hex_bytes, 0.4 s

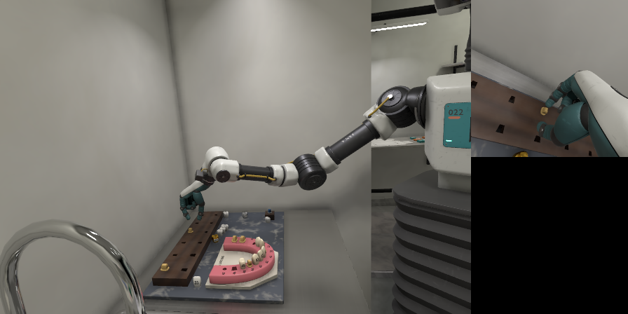R -181 377 918, -1 100 -2, -94 0 33, 15, tips 15 26 124, 15 68 126, 7 43 74, -10 40 66, -21 39 59. Base. Camera 486, -2 19 98, 100 9 0

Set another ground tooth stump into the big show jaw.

70B96393F8097BF62BD8B800800800800800800800800800800800800800800800800800800
